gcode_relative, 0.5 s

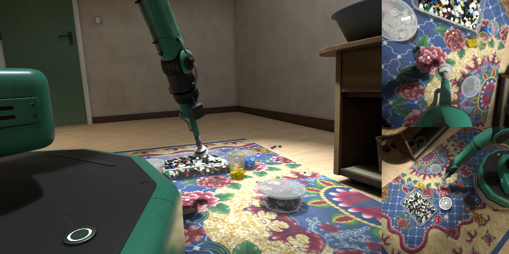R 607 39 159, 35 3 -94, 84 -45 30, 40. Camera -2 -359 350, 81 57 -15, 57 -82 -7

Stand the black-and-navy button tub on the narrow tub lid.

G91 G1 X31.3 Y-115.4 Z-1.6 A-0.1 B-3.8 C-11.4 S40.0
